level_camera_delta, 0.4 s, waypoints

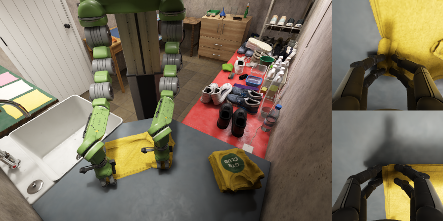R -299 745 327, 0 100 0, -30 0 95, 26, tips 19 -19 147, 18 23 146, -18 22 146, -18 -20 147. L -48 738 396, 0 100 2, -4 -2 100, 11, tips 18 15 145, 18 -13 145, -18 -12 145, -18 12 145. Base. Camera 1621, -3 69 72, 100 5 0

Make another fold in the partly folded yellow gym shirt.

R499507503500500500490t500506500i500495500m500495500r500506500 L500501496500500500489t500480492i500526486m500527486r500473486 B500500500
